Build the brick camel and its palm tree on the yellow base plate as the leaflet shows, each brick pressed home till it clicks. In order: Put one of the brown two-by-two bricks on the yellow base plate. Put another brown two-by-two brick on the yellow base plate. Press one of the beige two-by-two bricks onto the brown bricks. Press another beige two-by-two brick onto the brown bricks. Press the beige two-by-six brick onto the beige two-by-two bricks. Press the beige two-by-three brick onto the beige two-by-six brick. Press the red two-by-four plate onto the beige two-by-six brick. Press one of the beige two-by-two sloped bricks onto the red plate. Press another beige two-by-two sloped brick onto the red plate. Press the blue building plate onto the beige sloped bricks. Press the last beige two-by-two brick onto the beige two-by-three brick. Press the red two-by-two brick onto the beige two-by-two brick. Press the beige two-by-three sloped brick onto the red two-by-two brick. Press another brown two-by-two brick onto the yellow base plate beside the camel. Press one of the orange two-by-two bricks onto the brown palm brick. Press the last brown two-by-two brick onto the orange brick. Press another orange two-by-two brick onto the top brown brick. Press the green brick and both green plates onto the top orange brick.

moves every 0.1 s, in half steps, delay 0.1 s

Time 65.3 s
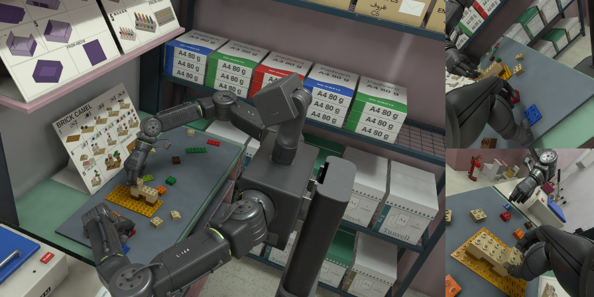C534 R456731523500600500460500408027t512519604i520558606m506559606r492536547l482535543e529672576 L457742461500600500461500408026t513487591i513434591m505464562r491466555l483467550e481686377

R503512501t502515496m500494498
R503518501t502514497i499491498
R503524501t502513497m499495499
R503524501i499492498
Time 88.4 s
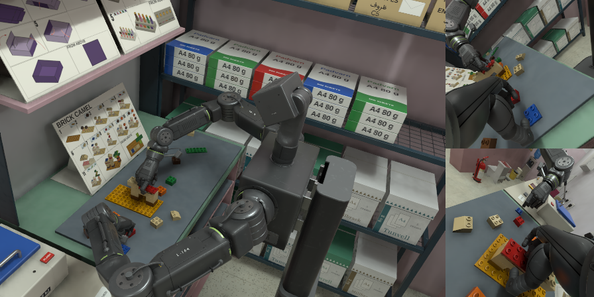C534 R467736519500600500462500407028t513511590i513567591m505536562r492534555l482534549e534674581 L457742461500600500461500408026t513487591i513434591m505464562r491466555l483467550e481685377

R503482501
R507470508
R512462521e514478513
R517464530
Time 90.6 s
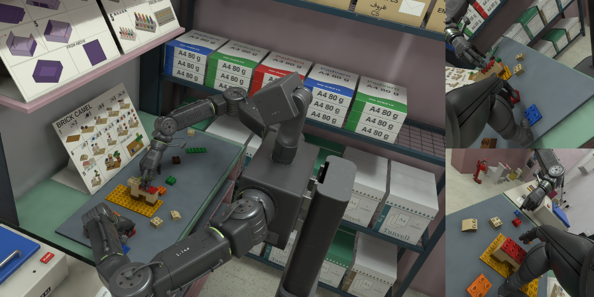C534 R470729525500600500462500407081t513490603i520588605m506589605r492533555l482533550e539670584 L457742461500600500461500408026t513487591i513434591m505464562r491466555l483467550e481685377

R515496531
R516504532
R512512525
R508516514
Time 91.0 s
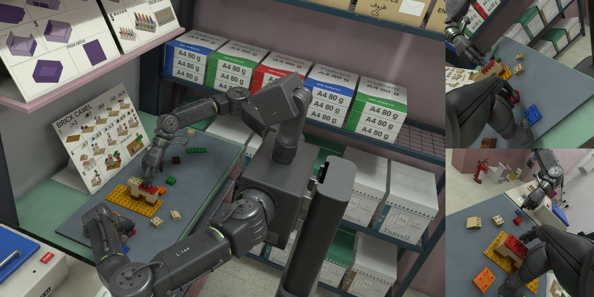C534 R472728529500600500462500407081t513490603i520588605m506589605r492533555l482533550e542670586 L457742461500600500461500408026t513487591i513434591m505464562r491466555l483467550e481685377

R503516505
R503516501
R503520498
R504524500
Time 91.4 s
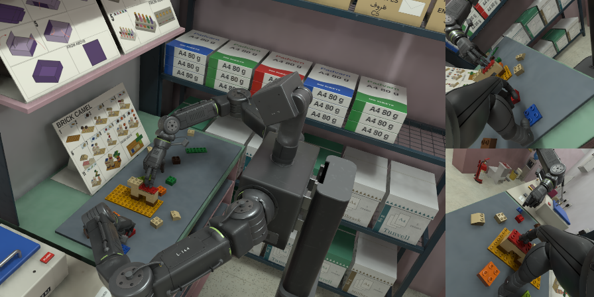C534 R472731531500600500462500407081t513490603i520588605m506590605r492533555l482533550e543672587 L457742461500600500461500408026t513487591i513434591m505464562r491466555l483467550e481685377

R503530501
R503534501m500500501
R502530499
hold
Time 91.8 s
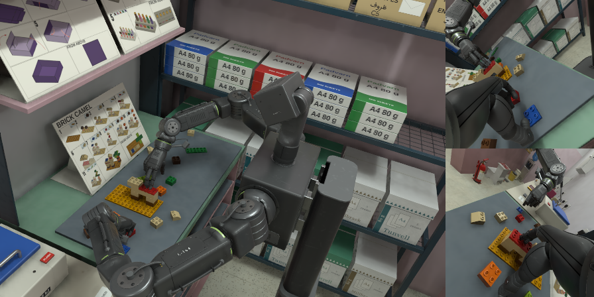C534 R472733531498600498462497408081t513490603i520590604m506590604r492533555l482533550e544674587 L458742461500600500461500408026t513487591i513434591m505464562r491466555l483467550e481685378

Ri501498501m499500502
Rm499499502
Ri501497501
hold
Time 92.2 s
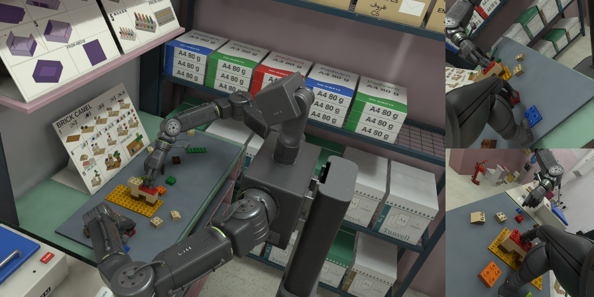C534 R472733531497600496462495408081t513490603i520591604m506590604r492533555l482533550e544675587 L458742461500600500461500408026t513487591i513434591m505464562r491466555l483467550e481685378

R501518497m499499503
R501506497i501495502e487484494
R502492499510502494500t500505501i500494502m499498501e491476496
R501482502510504494500t500511501i500496501m500499500e495470498
R498476513507514496500t500511501i500497501
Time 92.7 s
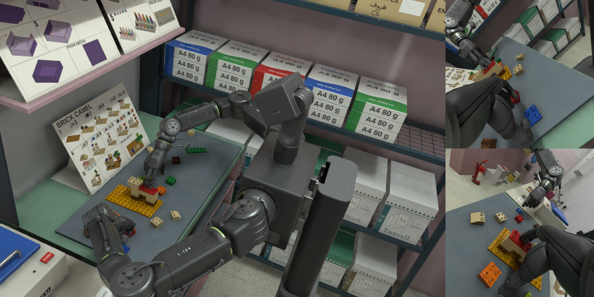C534 R472732531498600497462496408081t513491604i520589604m506589606r492533555l482533550e544674587 L457742461500600500461500408026t513487591i513434591m505464562r491466555l483467550e481685378

R496478530505526497500t500512500
R496484541502538499500t500511500
R494492547502546499500t500504500i500495501m500496500
R493496548500548500500t501519498i499483501m500484500r500501498l500500499
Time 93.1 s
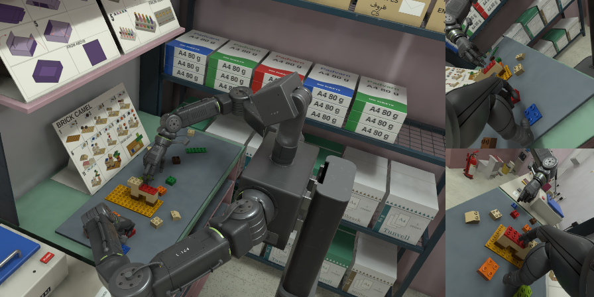C534 R471729536500600500447500415067t513508605i520586605m506589605r492533555l482533550e547669589 L457742461500600500461500408026t513487591i513434591m505464562r491466555l483467550e481685377

R491500549500548500500t500503500i500496500m500496500r500501500l500500501
R491500549501548502500i500496499m500495500l500500501e521482509
R491502549501548502500i500495499m500494500r500500501e517478506
R493502548501548502500i500490500m500488500
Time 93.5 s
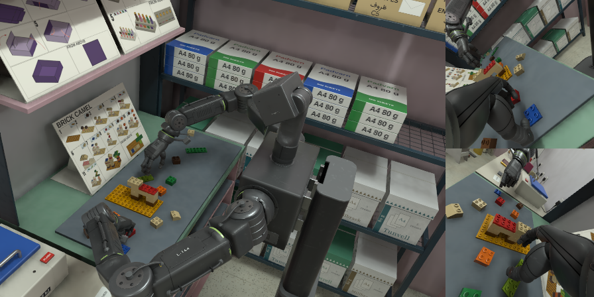C534 R469729543500600500428500431053t513514605i520577606m506580605r492534555l482533550e551667591 L457742461500600500461500408026t513487591i513434591m505464562r491466555l483467550e481685377

R493502548500548500500t500508499i500498500m500497500l500500499
R491502549500548500500t502526494i499492500m499491499r500500498l500500498
R491502549500548500500t500498500i500498500m500496500r500499500l500500499
R491504549500548500500
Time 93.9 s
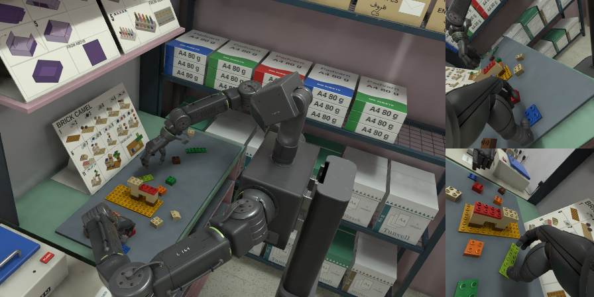C534 R468730552500600500411500454036t513521604i519569606m505571605r492534555l482533550e553664592 L457742461500600500461500408026t513487591i513434591m505464562r491466555l483467550e481685377

R491504549503548501500r500500501l500500501
R493506548503548501500
R493506548501548502500
R491504549500548500500
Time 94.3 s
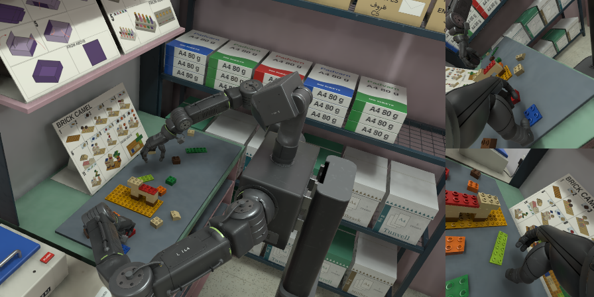C534 R465731561500600500401500484043t513512605i520568606m506567605r492534556l482533550e555664592 L457742461500600500461500408026t513487591i513434591m505464562r491466555l483467550e481685377

R491504549500548500500e495502498
R491506549500548500500e488500495
R491506549501548502500
R491506549503548501500
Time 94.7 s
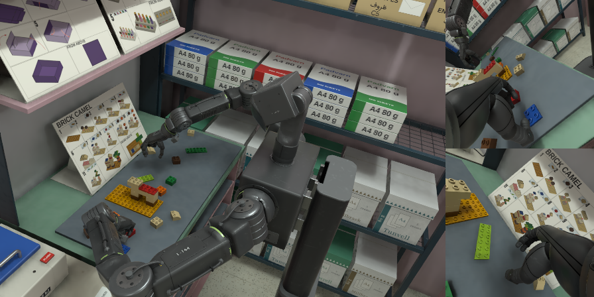C534 R464732570500600500401500512044t513511605i520568606m506567605r492534556l482533550e554664592 L457742461500600500461500408026t513487591i513434591m505464562r491466555l483467550e481685377

R491506549503548501500
R493506548500548500500
R493506548500548500500
R493508548500548500500
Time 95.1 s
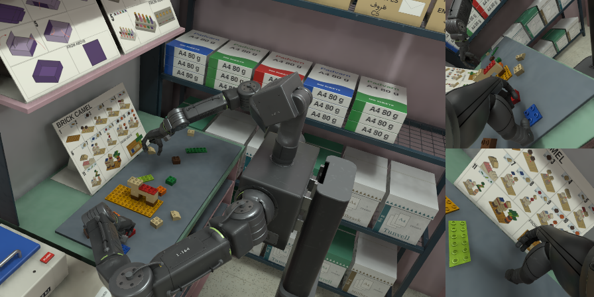C534 R462733577500600500407500536044t513511605i520568606m506567605r492534556l482533550e553665591 L457742461500600500461500408026t513487591i513434591m505464562r491466555l483467550e481685377

R491508549503548501500
R491508549503548501500e469502486
R491508549503548501500
R493510548500548500500
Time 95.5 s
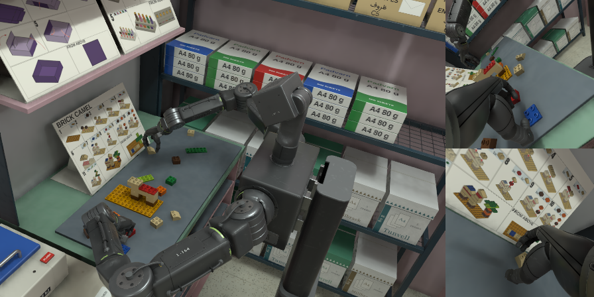C534 R460735585500600500421500561044t513511605i520568606m506567605r492534556l482533550e549667590 L457742461500600500461500408026t513487591i513434591m505464562r491466555l483467550e481685377

R492510546500548500500
R492512546500548500500
R491514549502548499500
R492518543503542501500
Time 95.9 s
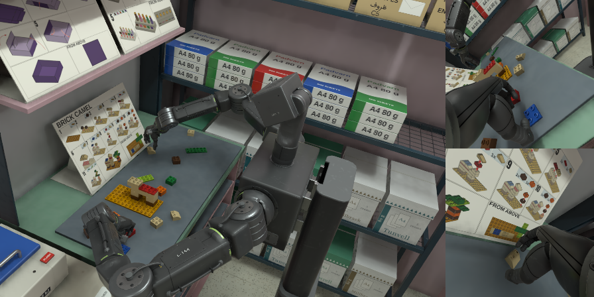C534 R458737594500600499441501581044t513511605i520568606m506567605r492534556l482533550e544668587 L457742461500600500461500408026t513487591i513434591m505464562r491466555l483467550e481686377

R495524532503532501500
R498522522501522502500
hold
hold
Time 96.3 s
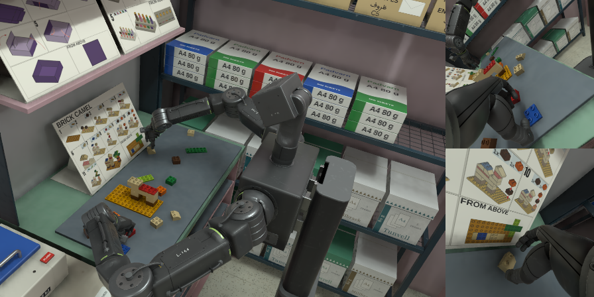C534 R457741600500600500460500592044t513511605i520568606m506567605r492534556l482533550e539672584 L457742461500600500461500408026t513487591i513434591m505464562r491466555l483467550e481686377

hold
hold
R502516499
R501530497t500504500i500497500m500497500
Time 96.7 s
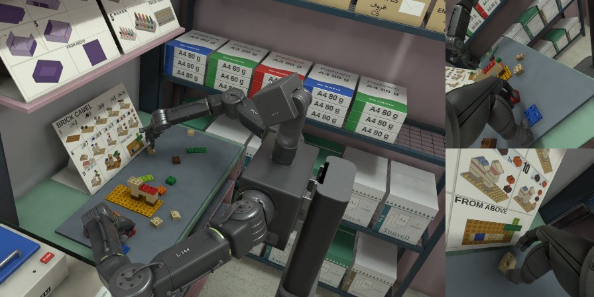C534 R457742601500600500461500592044t513511605i520568606m506567605r492534556l482533550e538672584 L457742461500600500461500408026t513487591i513434591m505464562r491466555l483467550e481686377

R502536496t500506500i500491500m500491500e485514490
R503532498502500499500i500495500m500495500
R502520499t500505500i500494500m500495500
R503514501t500504500i500496500m500496500
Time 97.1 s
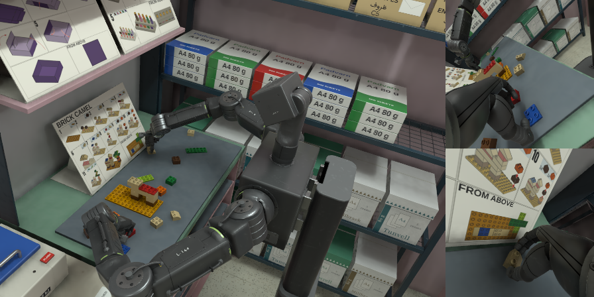C534 R457747600500600500461500592032t513516605i520561606m506561605r492534556l482533550e537674583 L457742461500600500461500408026t513487591i513434591m505464562r491466555l483467550e481685377

Rt500504500
Rt500508498i500495498m500496498
R503502498t502524492i499487496m499489495r500500498l500500498
R503500498t504536485i498481494m499483493l501500498
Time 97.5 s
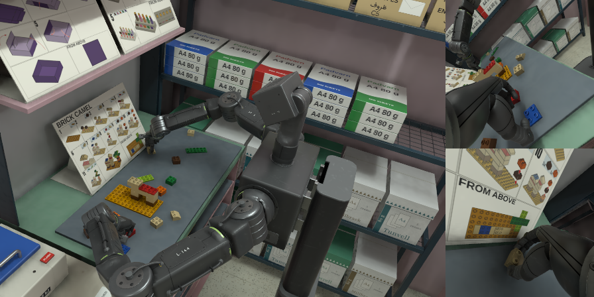C534 R457748600501600501461500592027t513519604i520558605m506559605r492534555l482533550e536675582 L457742461500600500461500408026t513487591i513434591m505464562r491466555l483467550e481685377

R506488494500496500500t504534485i498482494r500500497
R510476490500492500500i498481494l501501498
R520466475498478501500t503531488i498482495m499485494r500500498
R530466460498466501500t502525491i498486496m499487495r500500498l500500498
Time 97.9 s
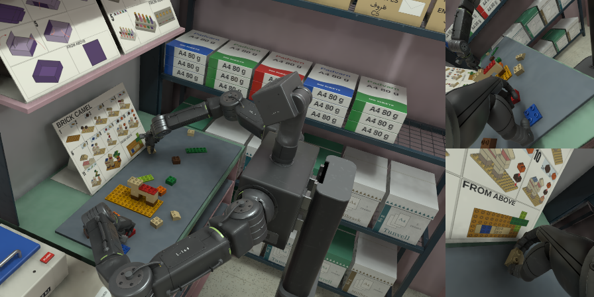C534 R458746599501600501459500591026t513520604i521558605m506559605r492534552l483533547e537674583 L457742461500600500461500408026t513487591i513434591m505464562r491466555l483467550e481685377

R536468450500456500500t502519495i498489497m499490497r500500498l500500498
R538472446500452500500t502514497i498492498m499493498r500500498
R536474445500450500500t501510498i499493499m499495499r500500498l500500498
R533476445497450499500t501508498i499495499m500497499r500500498e546478520
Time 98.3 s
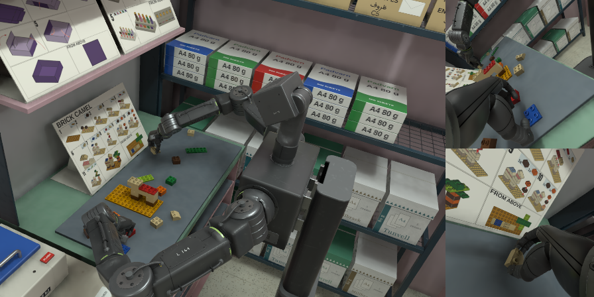C534 R463741591500600501437499578027t513519605i520558605m505558605r492534550l482533545e546670589 L457742461500600500461500408026t513487591i513434591m505464562r491466555l483467550e481685377

R532476443499450498500t501507498i499496499r500501498l500501499
R530478444499450498500t501511498i499494499m500495499
R527478443500450500500t502518496i499491498m500493498
R525478442498450501500t503526492i499487496m499489496r499501500
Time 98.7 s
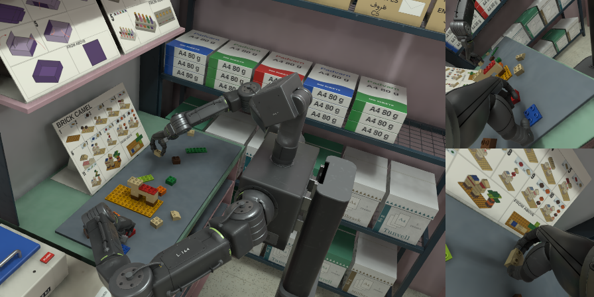C534 R468737582500600501418499557027t513518604i520558606m505558605r492535548l482534544e554666592 L457742461500600500461500408026t513487591i513434591m505464562r491466555l483467550e481686377

R522478442498452501500t503527491i498486495m499488495r499501499l500501499
R520478442497452499500t502524492i498487496m499489496
R517480442499450498500t502523493r500501499
R516482443500450500500t502522493i499488497m500490497e507484501
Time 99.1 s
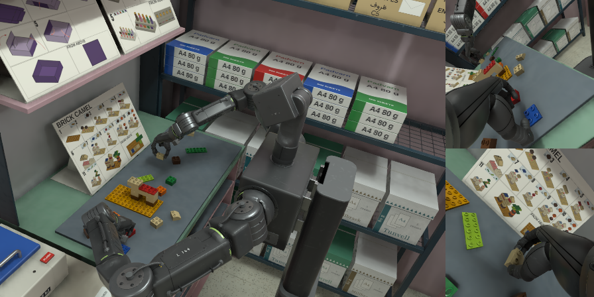C534 R472734572500600501405500531026t513519604i519558605m505558605r491535547l482535543e559665594 L457742461500600500461500408026t513487591i513434591m505464562r491466555l483467550e481685377

R513482442500450500500t502521494i499489497m500491497
R513482442498450501500t501518495i500490497m500492497
R510482441498452501500t501515496i500491498m500493498
R508482440497452499500t501514497i499492498m500494498
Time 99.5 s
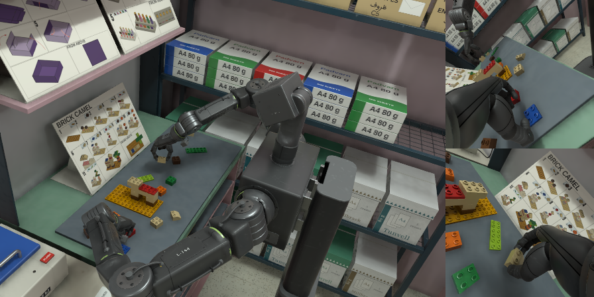C534 R474731562500600501400500502027t513519604i520558605m505558605r492536547l482535543e561662594 L457742461500600500461500408026t513487591i513434591m505464562r491466555l483467550e481685377

R506482441499452498500t501513497
R501482442500450500500t501516496
R500484440500450500500t501518495i499491497m500493497
R499484441498452501500t502521494i499489497m500491497
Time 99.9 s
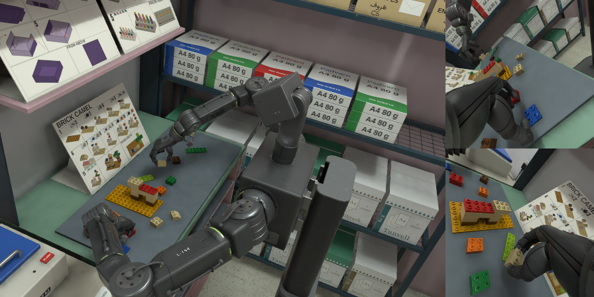C534 R474728552500600501404500474027t513519604i519558605m505558605r492536547l482535543e559660593 L457742461500600500461500408026t513487591i513434591m505464562r491466555l483467550e481685377

R496484440498452501500t502523493i499488497m500490497
R494486441500452500500t502527491i499486496m499488496e462494485
R491488440500450500500e459498484
R489488440500450500500t502525492
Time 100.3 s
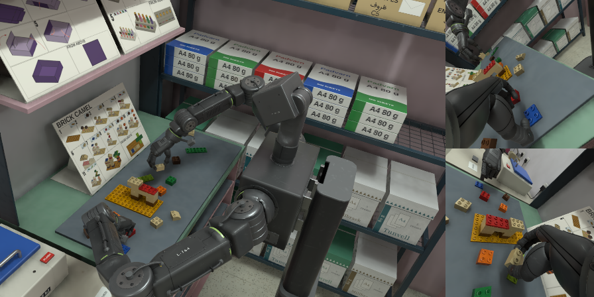C534 R473726542500600501415500447026t513519604i520558605m505558605r492536547l482535543e555659591 L457742461500600500461500408026t513487591i513434591m505464562r491466555l483467550e481685377

R488488438498450501500t502523493i498488497m500490496
R486490439498452501500t502521494i499489497m500491497
R483492438498452501500t502518495i499491498m500492497
R482494439500452500500t502516496m500493498
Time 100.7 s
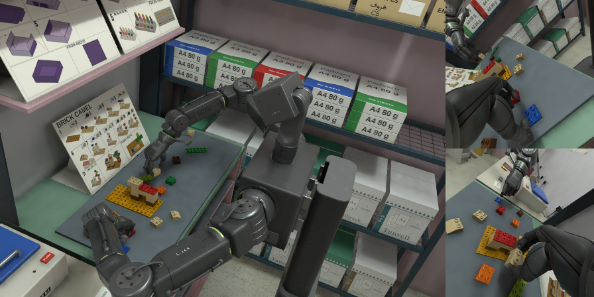C534 R471724532500600500434500425026t512519604i520558605m505558605r492536547l482535543e547661588 L457742461500600500461500408026t513487591i513434591m505464562r491466555l483467550e481685377

R479500438500450500500t502515496i499492498m500494498
R480508440500454500500
R484520456498466501500t501514497e452524468
R492528474498480501500t501518495i499490497m499492497e469520478
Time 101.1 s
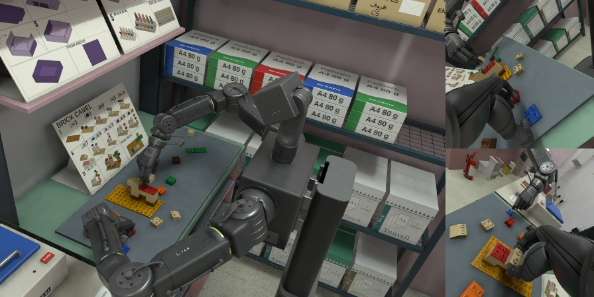C534 R466725521500600500459500409027t513519604i520558605m506558605r492536547l482535543e535666582 L457742461500600500461500408026t513487591i513434591m505464562r491466555l483467550e481685377

R499524489t502522494i499489497m499490497e485518490
Rt502523493e493510495
Rt503524493i498488497m500490496
Rt502523493
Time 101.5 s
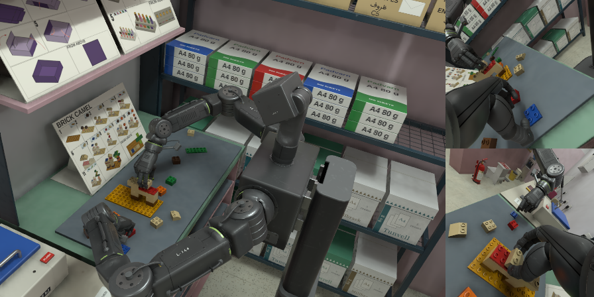C534 R466728520500600500462500407026t513519604i520558605m505558605r492536547l482535543e534668580 L457742461500600500461500408026t513487591i513434591m505464562r491466555l483467550e481685377

Rt502522493i499489497
Rt502520494m499492497
R499500503t502519495i499490497
R495500503t502518495
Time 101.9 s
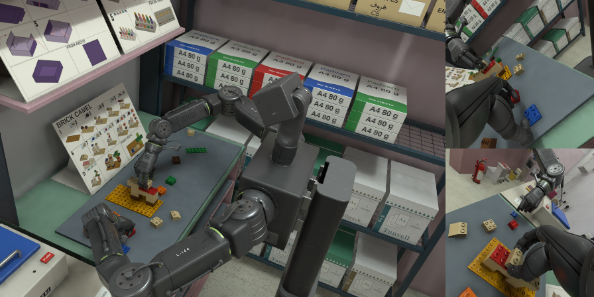C534 R466729520500600500462500407026t513519604i520558605m505558605r492536547l482535543e534668580 L457742461500600500461500408026t513487591i513434591m505464562r491466555l483467550e481685377

R492502502500498500500i499491498m500493498
R496502500t502517496
R500504500t502518495m500492497
hold
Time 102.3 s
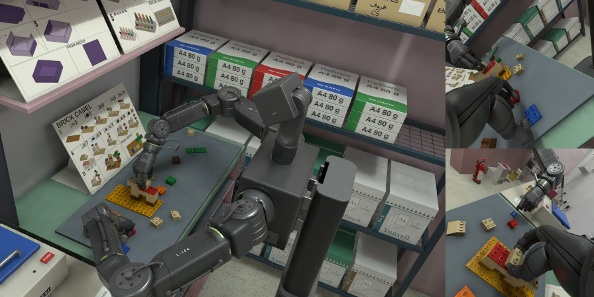C534 R464729520500600500463500407027t513519604i520558606m506558605r492536547l482535543e533668580 L457742461500600500461500408026t513487591i513434591m505464562r491466555l483467550e481685377

R503504501
R503506501
R503510501
R503512501
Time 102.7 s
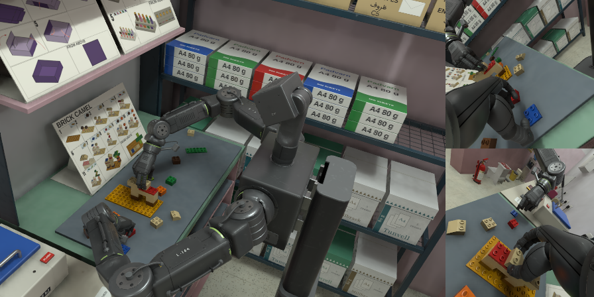C534 R465730520500600500463500407027t514519604i520558606m506558605r492536547l482535543e533669580 L457742461500600500461500408026t513487591i513434591m505464562r491466555l483467550e481685377

R503518501t501519495i498490497
R503524501t501521494i498489497
R501522502t501523493i498488496m499491497
R501520502t502526492i499487497m499490497
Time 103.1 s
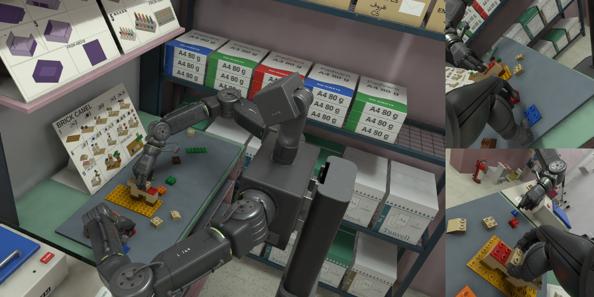C534 R465731520499600500463499407026t513519604i519557605m506558604r492536547l482535543e533670580 L457742461500600500461500408026t513487591i513434591m505464562r491466555l483467550e481685377

Rt503529490i499486496m499489496
Rt503531488i499484495m499487495
Ri498485495
Rt503530489m500487496
R503516501t502523493i499489497m500490497
R501512502t500508498i500496499m500497499
R503508501t500499500i501500500m499500500
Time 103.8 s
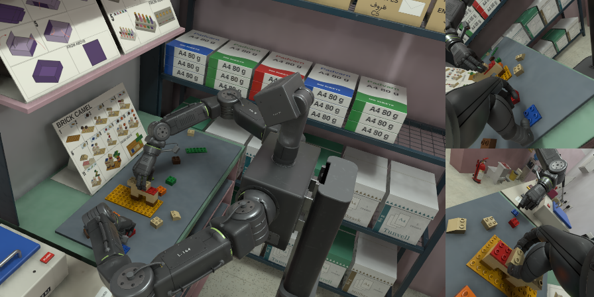C534 R465731520499600500463499407026t513519604i519557605m505557604r492536547l482535543e532670579 L457742461500600500461500408026t513487591i513434591m505464562r491466555l483467550e481685378

R503502501t500499500i500501500m499501500
R503494501t500499500i500502500m500502500
R504488500t500499500i500502500m500502500
R504486500t500495500i500507500m500506500r500499501l500499501
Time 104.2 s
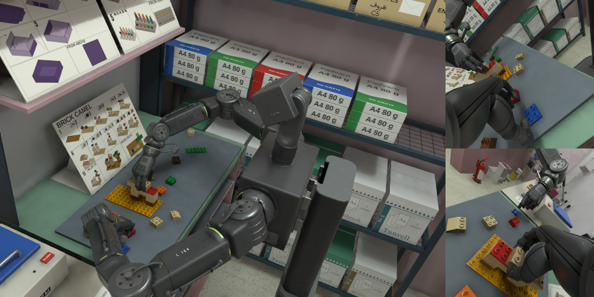C534 R464732520500600500463500407031t513516604i520559605m505559604r492536547l482535543e533671580 L457742461500600500461500408026t513487591i513434591m505464562r491466555l483467550e481685377

R504478500t500494500i500507500m500507501l500500502
R504468500500498500500t500496500i500506500r500499505l500499503
R517462493500488500500r500499504l501497504
R532464484500476500500m501502500l501498504
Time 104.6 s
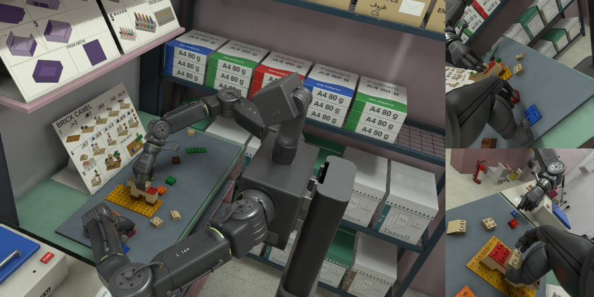C534 R465729520500600500463500407043t513511604i520566605m505566605r492535549l481535545e533669580 L457742461500600500461500408026t513487591i513434591m505464562r491466555l483467550e481685377

R548478475500466500500r500499503l500499503e500494500
R555496471500460500500l500500502e500500500
R558512469500456500500
R560522468500454500500r500500502l500500501
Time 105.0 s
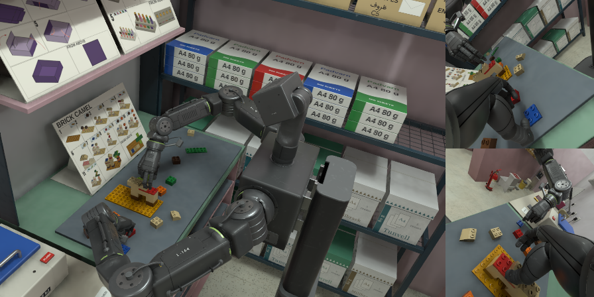C534 R471725516500600500479500402044t513511604i520567605m506568605r492533554l482533549e534668580 L457742461500600500461500408026t513487591i513434591m505464562r491466555l483467550e481685377

R560526468500454500500
R559528466500454500500
R559534466500454500500
R560538468499454498500e482520485
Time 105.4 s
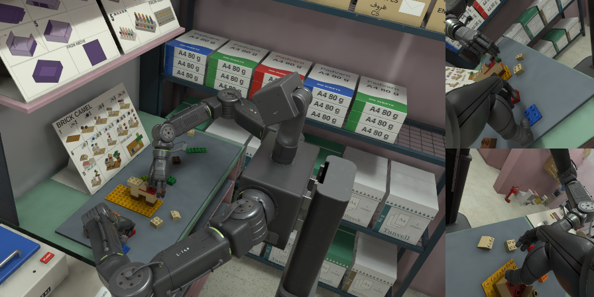C534 R481729511499600500506500400044t513511604i520567605m506568605r492533555l482532550e533671580 L457742461500600500461500408026t513487591i513434591m505464562r491466555l483467550e481685377

R558542469499454498500e481520483
R557544470502458499500e480522481
R543544478500468500500
R529540486500480500500
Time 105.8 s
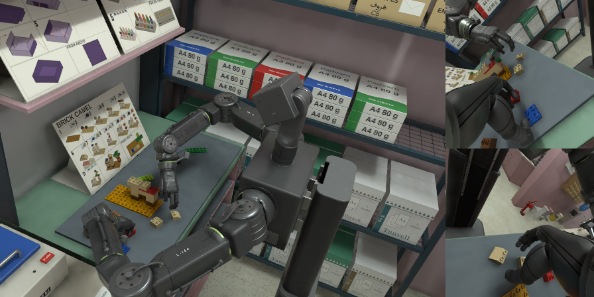C534 R491737505499600500535500406044t513511604i520567605m506568605r492533555l482533550e530676577 L457742461500600500461500408026t513487591i513434591m505464562r491466555l483467550e481685377

R515526494
R508512498500496500500
hold
hold
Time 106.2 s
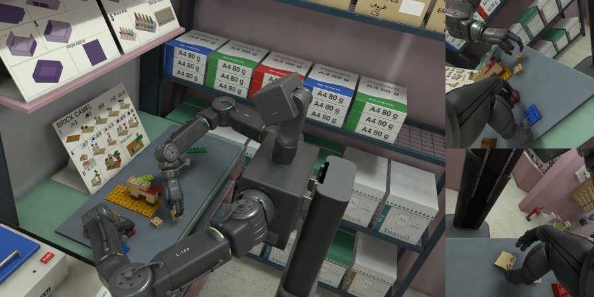C534 R494741504500600500541500409044t513511604i520567605m506568605r492533555l482533550e530678577 L457742461500600500461500408026t513487591i513434591m505464562r491466555l483467550e481685377

R502514503500502500500
R503530505t500503500i500497500m500498500
R503536505t500509500i500492500m500492500
R502532503500502500500t500504500i500498500m500498500
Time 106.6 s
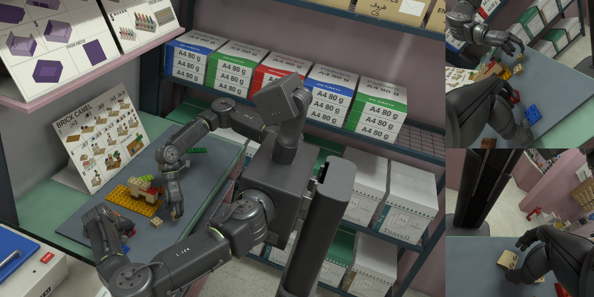C534 R494744504500600500540500409042t513512604i520566605m506567605r492533555l482533550e530679576 L457742461500600500461500408026t513487591i513434591m505464562r491466555l483467550e481685377

R501522502t501518497i499492499m499492498r500501498l501501499
R503514501t499502500i500496500m500497500r500501500l501500500
R503506501500500500500t499498501i500499501m500496501r500500501
R503504501t501511498i499495499m500496499r500499500
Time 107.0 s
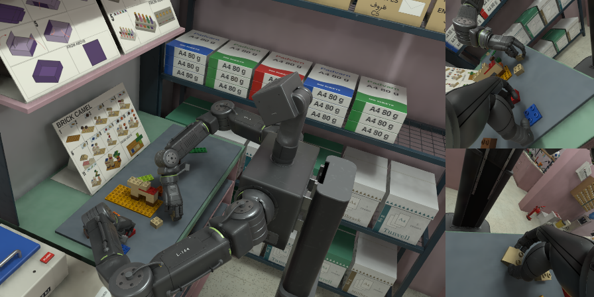C534 R494748504500600500540500408029t513519604i520561605m505561605r492534555l482533550e530682576 L457742461500600500461500408026t513487591i513434591m505464562r491466555l483467550e481685377

R503504501t503529490i498487497m499489496r500500498l500500498
R503500501t505541479i498479493m499482492
R502488499r500500497
R498472501500504500500t506540479i498478492m500480492l501500498
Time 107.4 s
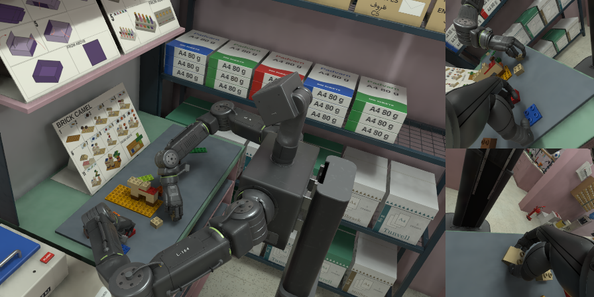C534 R494748504500600500540500408025t513522604i520560605m505560604r492534553l482533548e530682576 L457742461500600500461500408026t513487591i513434591m505464562r491466555l483467550e481685377

R488450507500514500500t505537481i497479493m500481492r500500498e506468510
R478434515500524500500t504532486i498482495m499484494r500500498l501500498e511462515
R469430522500534500500t503527490i498485496m498487496r500500498l500500498e514458517
R464434525500542500500t503522493i499488497m499489497r500500498e517460518
